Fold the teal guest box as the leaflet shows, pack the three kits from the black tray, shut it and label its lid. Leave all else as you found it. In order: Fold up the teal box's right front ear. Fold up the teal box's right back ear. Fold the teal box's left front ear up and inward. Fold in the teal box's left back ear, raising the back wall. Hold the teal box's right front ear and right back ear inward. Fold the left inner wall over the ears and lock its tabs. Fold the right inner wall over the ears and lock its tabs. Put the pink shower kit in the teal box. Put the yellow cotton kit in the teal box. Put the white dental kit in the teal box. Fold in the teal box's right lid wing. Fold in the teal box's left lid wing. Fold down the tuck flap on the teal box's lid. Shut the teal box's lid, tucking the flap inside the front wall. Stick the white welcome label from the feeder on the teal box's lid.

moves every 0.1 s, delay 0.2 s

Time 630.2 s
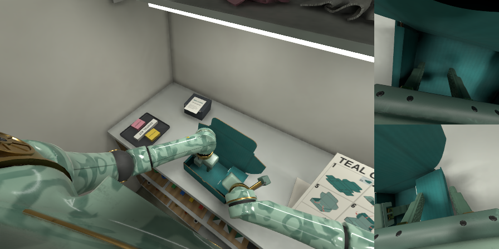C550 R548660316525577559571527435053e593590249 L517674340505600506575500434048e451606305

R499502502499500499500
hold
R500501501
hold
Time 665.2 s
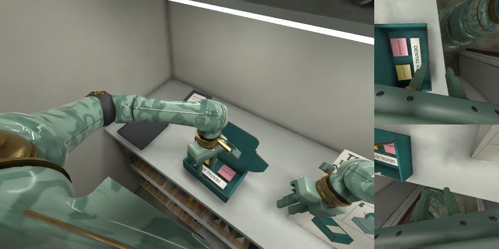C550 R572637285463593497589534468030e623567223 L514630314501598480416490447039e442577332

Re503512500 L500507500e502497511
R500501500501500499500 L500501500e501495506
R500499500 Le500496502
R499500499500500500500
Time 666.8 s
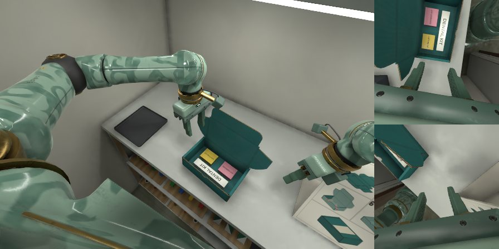C550 R578621304475597506591522536045e621563233 L506608344512599492429503430049e428557338

R500485529511477493500 L518506535505499509500
R498488525510481494500 L519514521507502507500
R497492515506488496500 L512513509506502504500
R498497505503495498500
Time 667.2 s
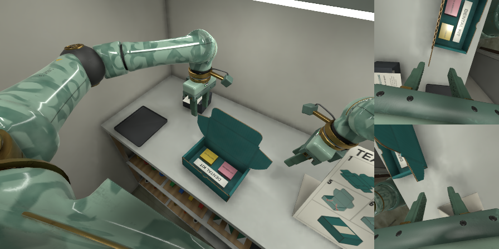C550 R578614316481597514573505568045e618561241 L511607361503600496433499425049e438552341

R499499500
hold
hold
hold
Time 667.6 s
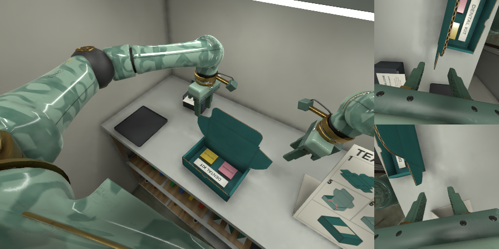C550 R578612319482597516567500574045e617561244 L513609362500600500433500426049e444554341

R494500505500500501500
R489500510500499501500
R486500512 L500500499
R488500510500501499500
R493499506
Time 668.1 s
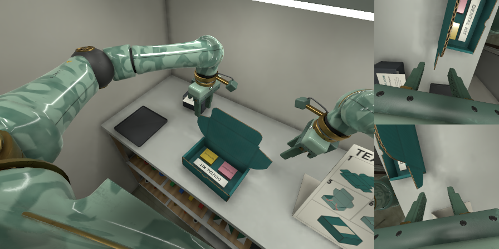C550 R576612321481597516567501574045e615561246 L513609362500600500433500426049e444554341

R497499502
hold
hold
hold
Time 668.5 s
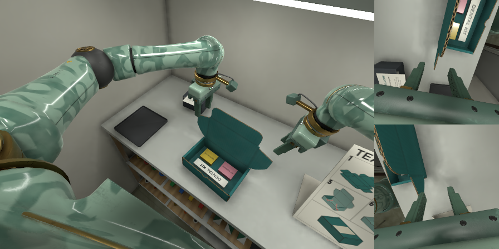C550 R572613324482597516567500574045e613561249 L513609362500600500433500426049e444554341

hold
R500499499
hold
R500499499
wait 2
L511501490
L522503479
L531505470
L535506467500500500491
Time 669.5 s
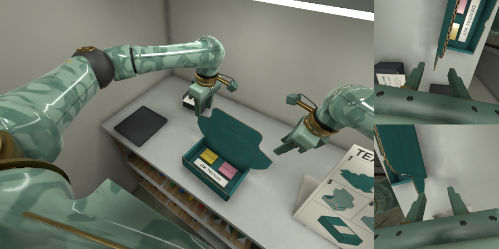C550 R573612324482597516567500574045e613561249 L515610361501600500433500426049e445554341

L536506466
L534505467500500500490
L527504473
R500503499 L520502481
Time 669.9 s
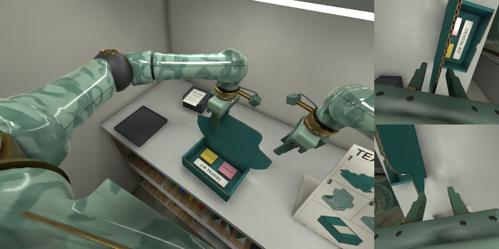C550 R572612324482597516567500574045e613561249 L529612347500600500433500426040e457556340

R499523499 L510501490
R497543498 L503500497500500500470
R497546497
R497535496
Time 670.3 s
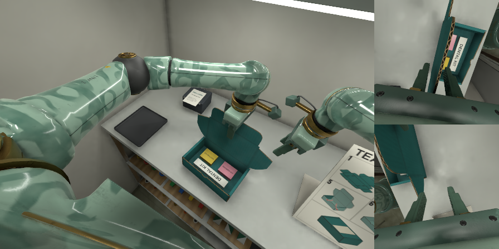C550 R573616324482597516567500574045e612563249 L538614339500600500433500426030e466556339

R494519491502500501500
R489506487503500503500
R485501486504500505500
R482500488506500507500
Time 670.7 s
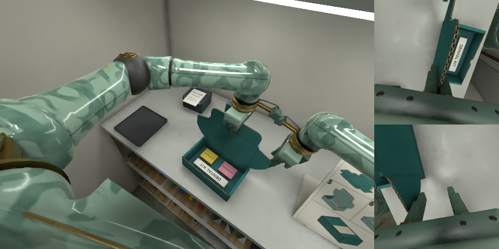C550 R571631321481597517567500574045e610572246 L538614339500600500433500426002e466556338

R480500493508500508500
R478501497509500510500
R474502503510500512500
R474502509512500513497
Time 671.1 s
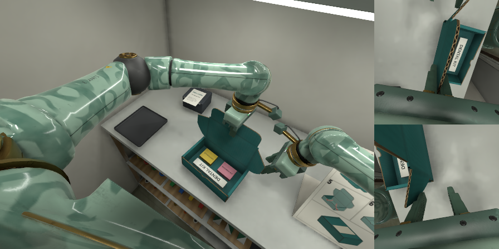C550 R564632317473593525568500574045e612576239 L538614339500600500432499427002e466556339

R477501514512500513500
R483501516512500513486
R488500516511500511500
R491500513509500509488
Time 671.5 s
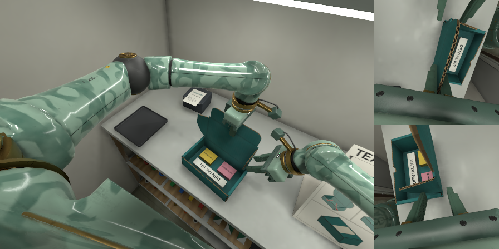C550 R554633320457581539567501574042e610583234 L538614339500600500432500427002e466556339

R493500512506501507500
R494500510504501505500
R497500506 L500500498
R499500502501500500500
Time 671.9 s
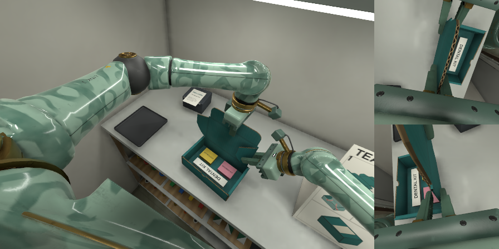C550 R550633326446569548567501574016e606588233 L538614340500600500433500426002e466556339

hold
R500499500501500500484
hold
hold
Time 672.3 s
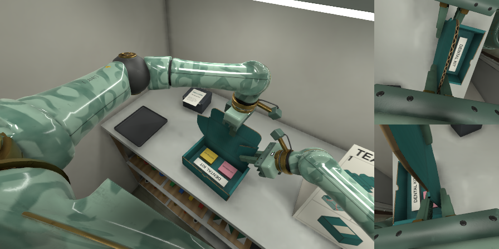C550 R549633327445567550567500574016e605589233 L538614339500600500433500426002e466556339

hold
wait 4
L500500499500500500540
L500500499500500500540
L500499500500499500532
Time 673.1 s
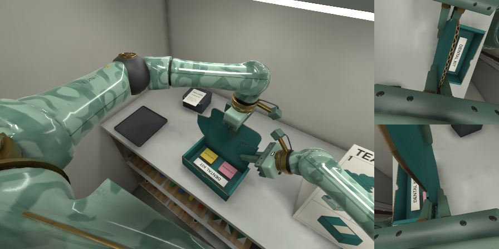C550 R549633327445567550567500574007e605589233 L538614339500600500432500427002e466556339

R499500499 L500499500
L492498507
L478497520
L466494532499500498500
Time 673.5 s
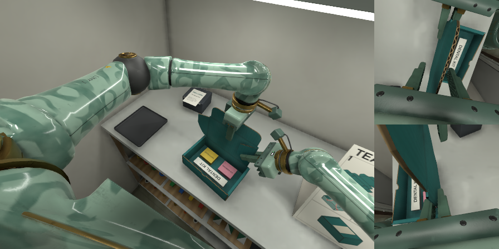C550 R549633327445567550567500574007e605589233 L538614339500600500433500426046e466556339

L458493539496501496500
L457493542494501493500
L459494544493500492500
L475496545492500492500
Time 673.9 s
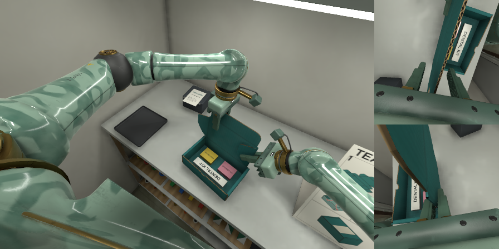C550 R549633327445567550567500574007e605589233 L525612351503600498432500427046e453556341

L503501544492500492500
L517516533494501494500
L512537514
L502546501500500499500
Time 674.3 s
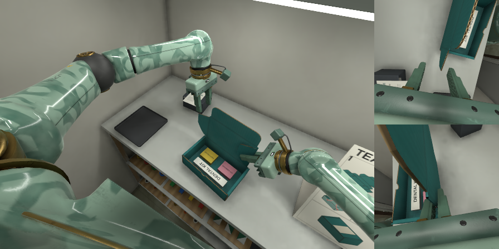C550 R549633327445567550567500574007e606589233 L516610370515598486432500427046e446557341

L497542497
L495528495
L491512491499500498500
L489502486497500496500
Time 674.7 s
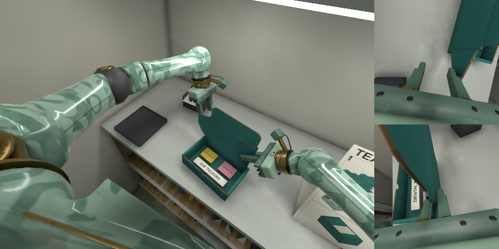C550 R549633327445567550567500574007e605589233 L518627374518597483431500427046e452565338

L488500482495500494500
L492501479493500493500
L497501478491500491500
L503501476489500489500
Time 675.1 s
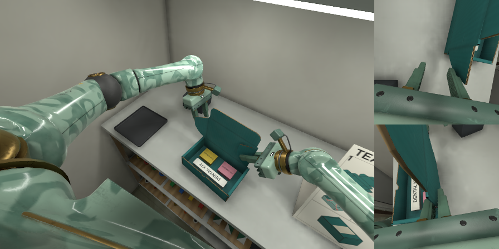C550 R548633327444567549566500575007e605589233 L514630369523595479432500427045e444568337

L509501474488500488500
L514501476488500487496
L516501482488500487500
L517501487489500488484
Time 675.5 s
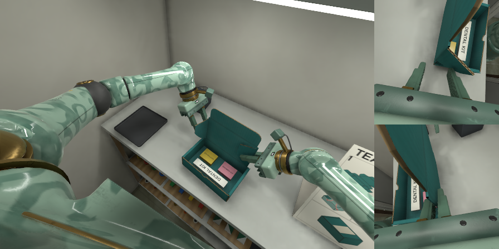C550 R549633327444567549566500575007e605589233 L514630359537586466432500427045e437572334

L516501489490500490500
L514501492492500492488
L512500494495500495500
L508500496497499497492
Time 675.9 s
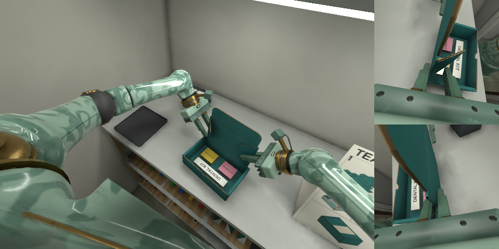C550 R549633327445567550567500574007e605589233 L521631353550572453432500427028e440578332

L504500498499500499483
L501500499500500500500
hold
hold
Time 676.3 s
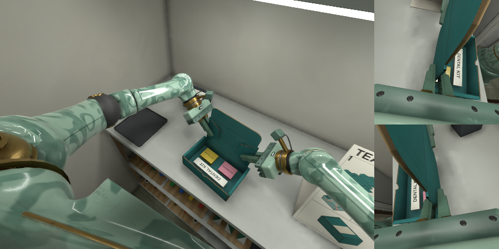C550 R549633327445567550567500574007e605589233 L524631351554567449431500428007e443579331

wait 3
L502500504501499501540
L500499509503499503500
L489499510507499506500
L476498510509499509500
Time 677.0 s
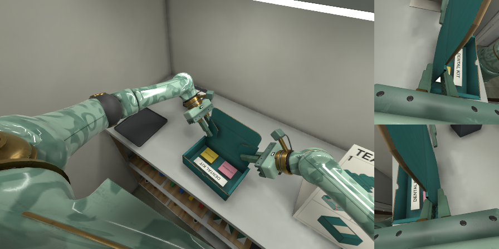C550 R549633327445567550567500574007e605589233 L524631352553568449431500428033e444579331

L466497516511500511500
L466494525511500512500
L486481529510500510500
L509467530508500508500
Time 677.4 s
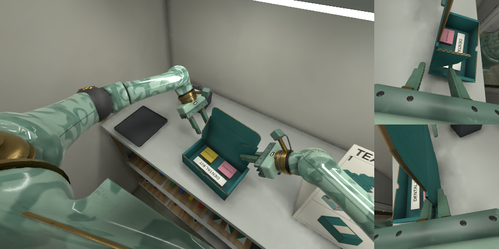C550 R549633327445567550567500574007e605589233 L514630359543581459431501428046e438575333

L523458528507500508500
L527458524507500508500
L532463508507500507500
L537469491507500507500
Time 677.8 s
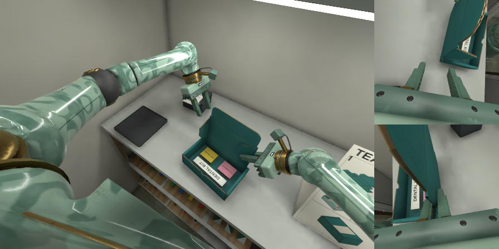C550 R549633327445567550567500574007e605589233 L517616371533589469431500427046e444566338

L539478474507500507500e524483502
L538486462507500507500
L536491458507500507500
L535492458507500507500
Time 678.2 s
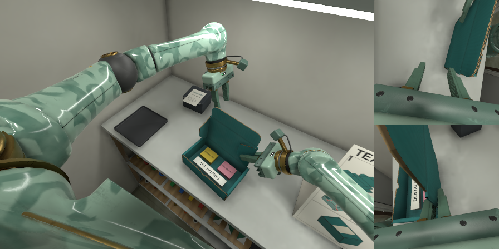C550 R549633327445567550567500574007e605589233 L533605366523595479431500427046e458556340

L531494462506500507500
L524495468506501506500
L508495475504501504500
L492496480501500501500
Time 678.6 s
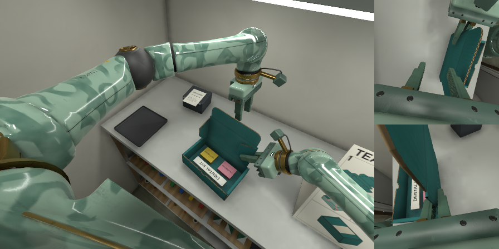C550 R549633327445567550567500574007e605589233 L547602349512599488431500427046e469552339

L482500482
L480505481
L482513482
R502499501 L485520484499500501506
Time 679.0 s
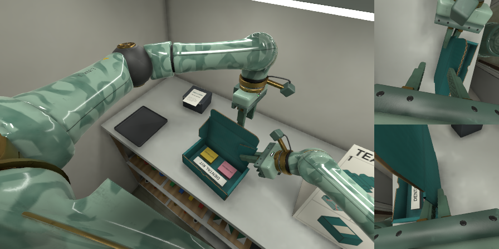C550 R549633327445567550567499575007e605589233 L544601341511599491431501427046e468551339

L488526487
L491527490499500500493
L494527494
L498525498500500500489
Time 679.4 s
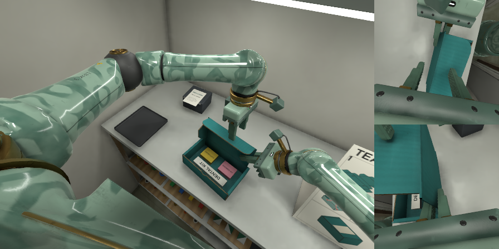C550 R548633327445567550566499575007e605589233 L539609335510599491431501427050e462555340

L500523501
R500499501499501501500 L502520502500500500491
R500499500 L503516504
L502514503
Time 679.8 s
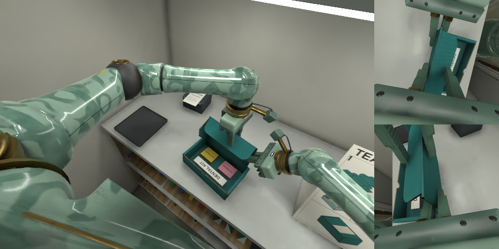C550 R549633327445567550567500574007e605589233 L538617334510599491431501427026e461560339

L501509502
L500503501500500500523
L497490498
L495478495500500500510
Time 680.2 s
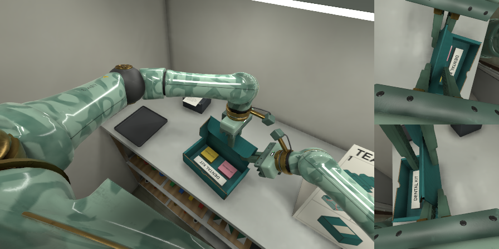C550 R549633327445567550567500574007e605589233 L539621335510599491431500427026e462563338

L496470496
R500499499500500500540 L498471499
R504499500499501499500 L500481501
R509499498497501497500
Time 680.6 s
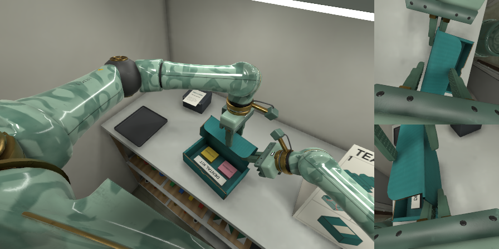C550 R549633327445567550568500574011e605589233 L538612334510599491431500427051e460558339

R509499488494501494500
R510498477492500491500
R518498468490500489500
R522498465489500489510 L501499499500500500505
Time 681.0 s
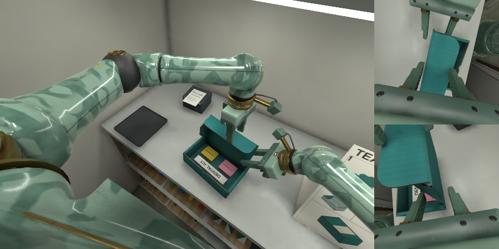C550 R552633324450573546569501573047e607587233 L538609334510599491431500427051e460556340

R504509469491500491500 L506496497
R482520475493500493503 L511494494500500500505
R472524479494499494500 L513493493
R474520483495500495500 L512493494
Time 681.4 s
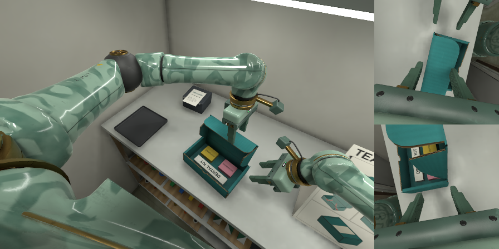C550 R556635311462585536569500572060e613582229 L539608333510599491431500427061e461555340

R485512489497500497500 L508495496
R495504496
hold
hold
